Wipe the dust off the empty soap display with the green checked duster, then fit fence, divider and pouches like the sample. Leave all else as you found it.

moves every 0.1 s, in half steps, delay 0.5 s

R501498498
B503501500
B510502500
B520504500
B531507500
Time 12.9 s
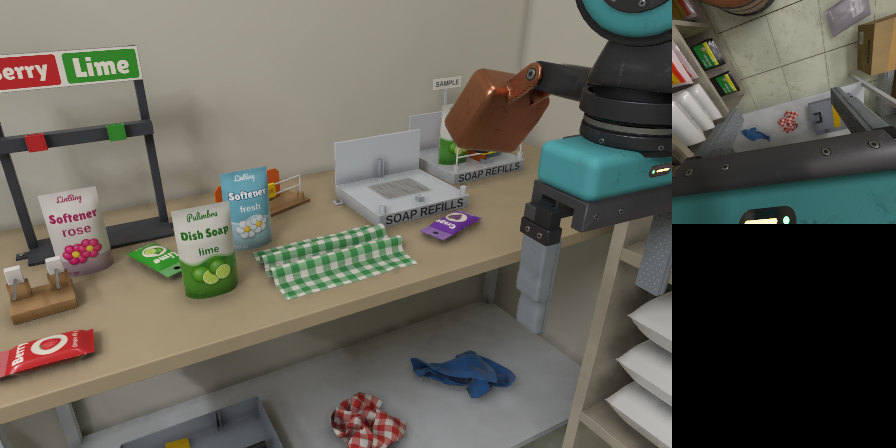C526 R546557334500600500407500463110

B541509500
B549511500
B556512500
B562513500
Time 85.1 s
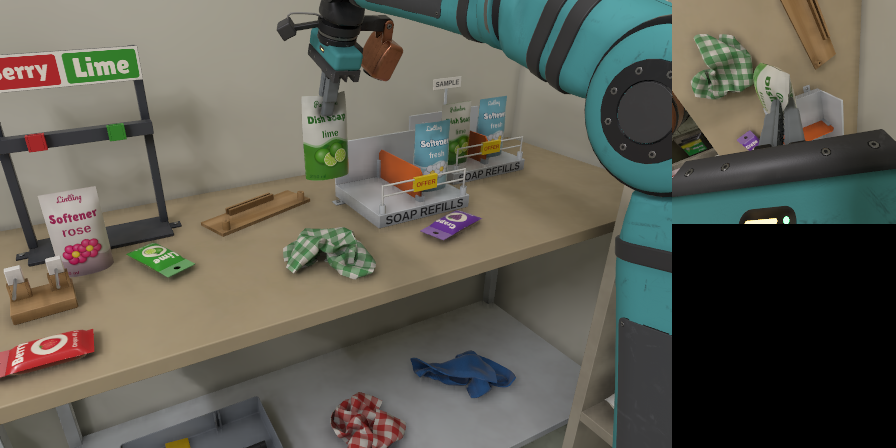C526 R496553482482595525460470587004

R569538565
R554548550500500500500
R543558536
R531564523
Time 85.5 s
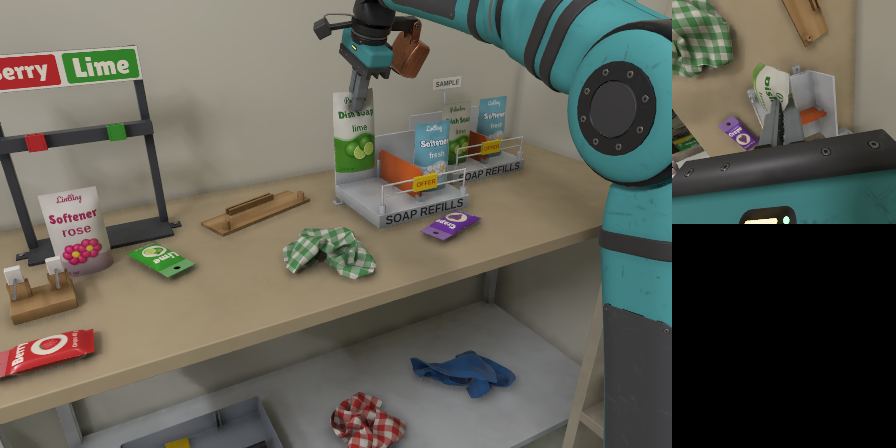C526 R510555496482595525460470587004

R521564512
R511558505
R508552502
R504540500
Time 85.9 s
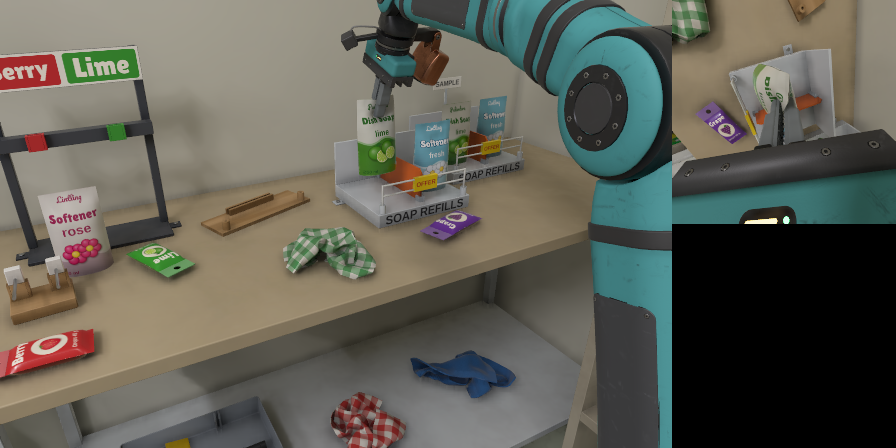C526 R521564506482595524460471587004

R504526500
hold
R501504498
hold
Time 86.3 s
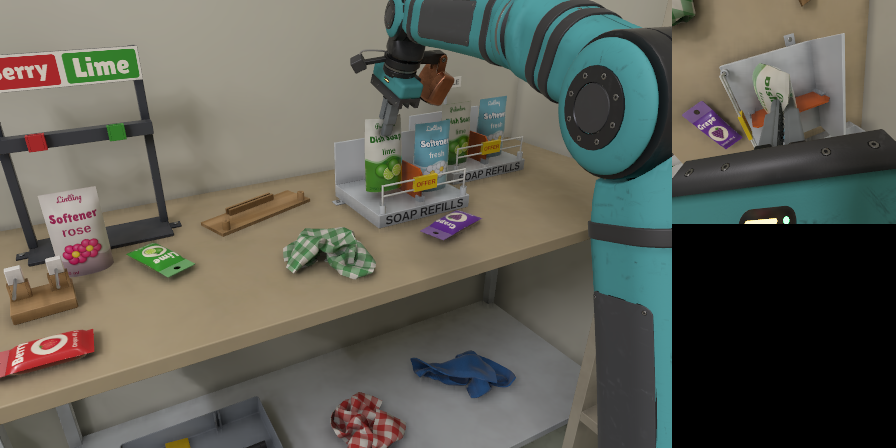C526 R523573508482595524460471587004

hold
hold
hold
hold
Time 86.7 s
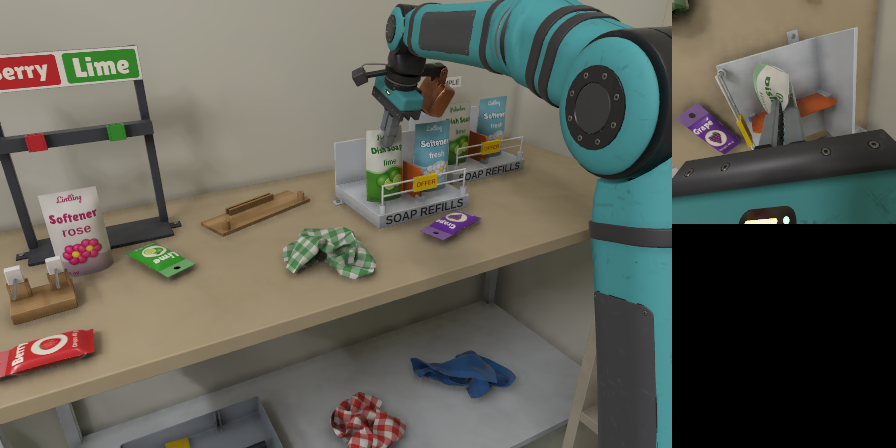C526 R523576508482595524460470587004

R497496496
hold
hold
hold
R499498497
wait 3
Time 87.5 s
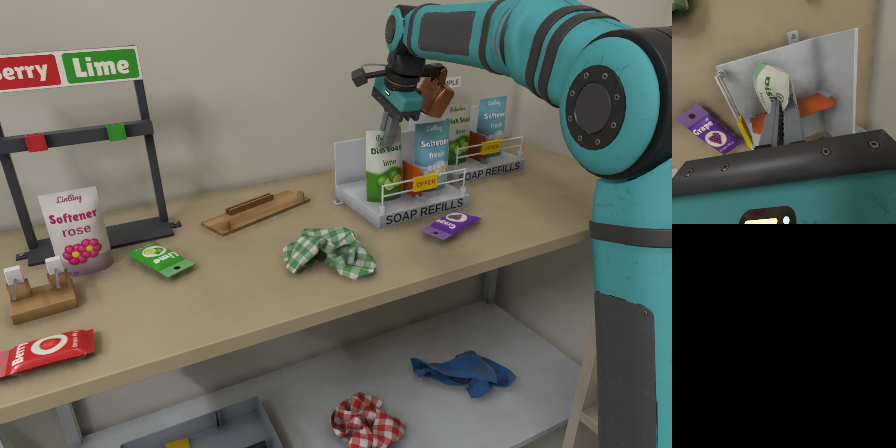C526 R523577508482595524460470587004

hold
R499496497500500500535
R499498497
hold
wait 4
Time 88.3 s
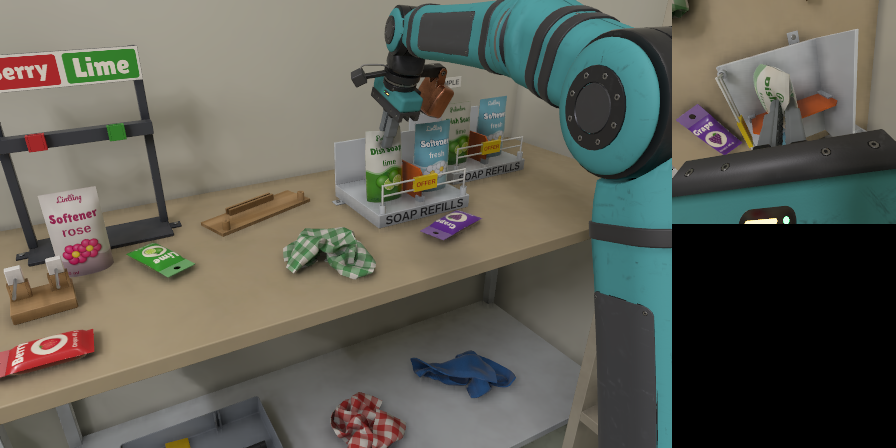C526 R523577508482595524460470587027

R503484495
R505470489
R512444479
R516424466
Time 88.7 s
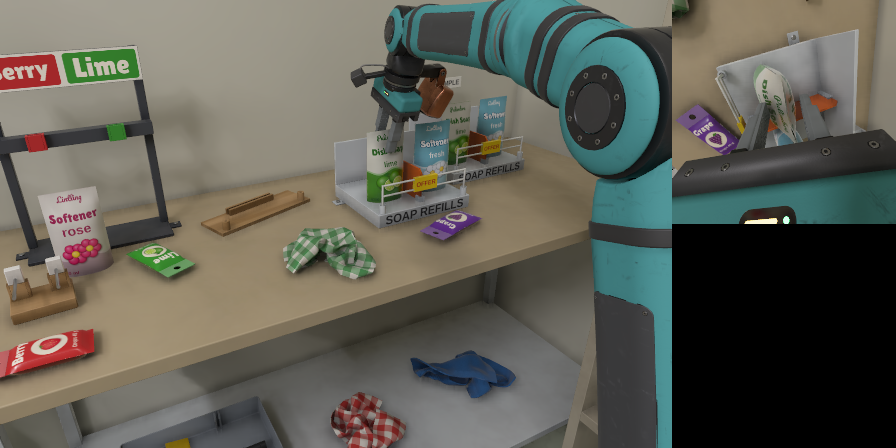C526 R523577508482595524460471587039

R523420440
R527426413
R531436395
R529446390
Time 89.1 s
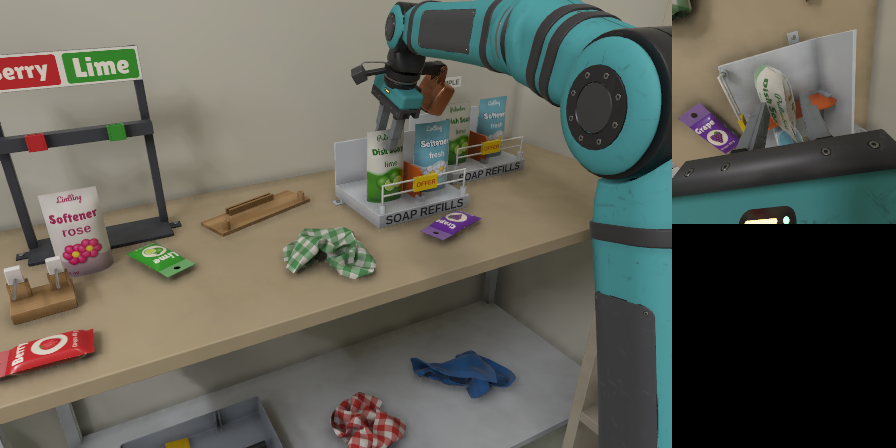C526 R524572506482595524460470587039

R524460410
R516472432
R510484460
hold
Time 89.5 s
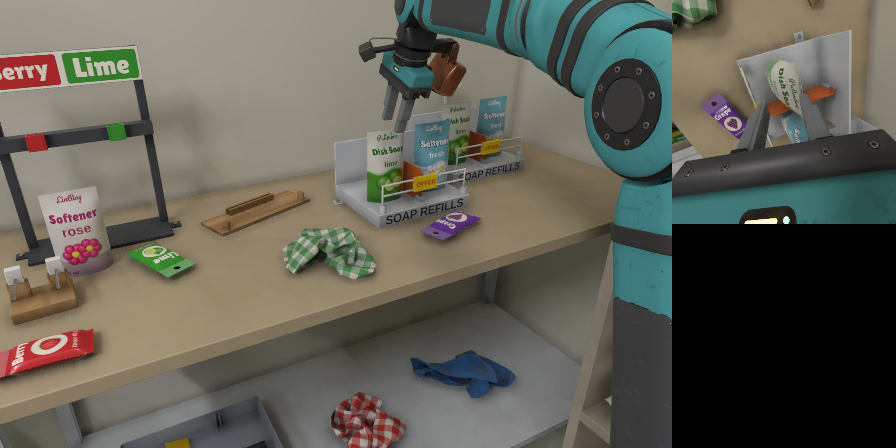C526 R527562496482595525460470587039

hold
hold
hold
hold
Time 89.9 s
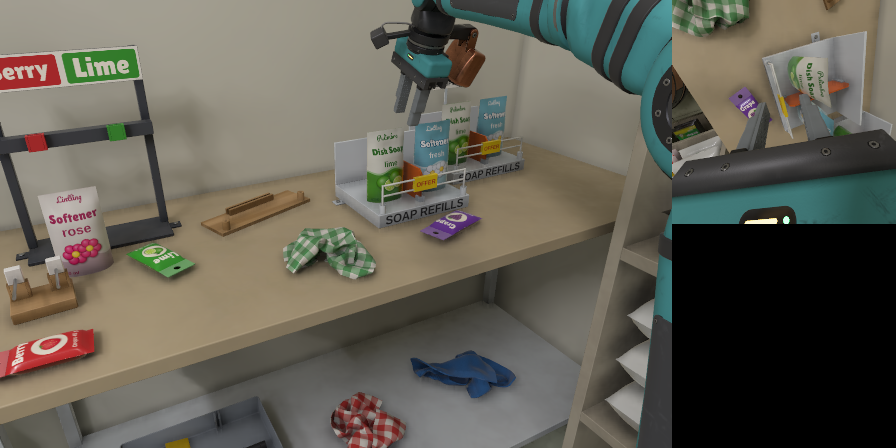C526 R530557484482595525460470587039

hold
hold
hold
hold
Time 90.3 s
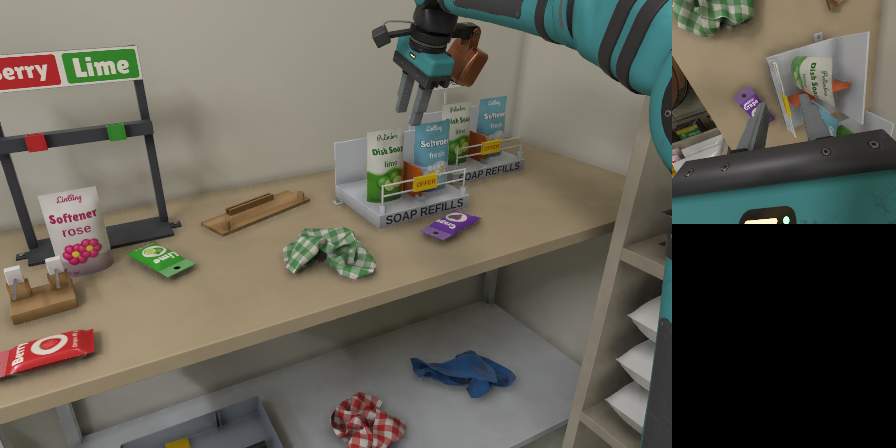C526 R531557483482595524460470587039

hold
hold
hold
hold
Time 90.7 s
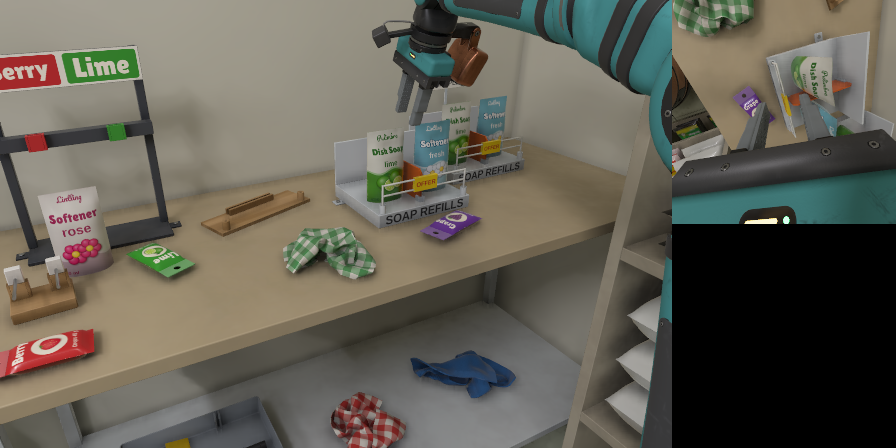C526 R531557483482595524460470587039

hold
hold
hold
hold
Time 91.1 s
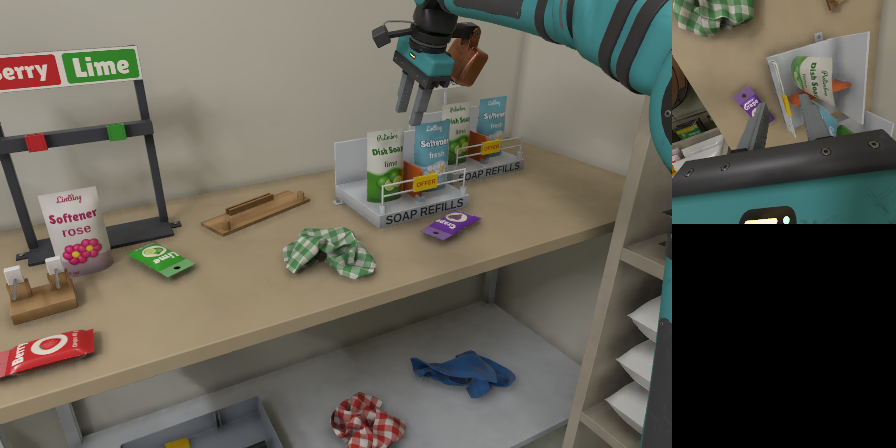C526 R531557483482595524460470587039

done
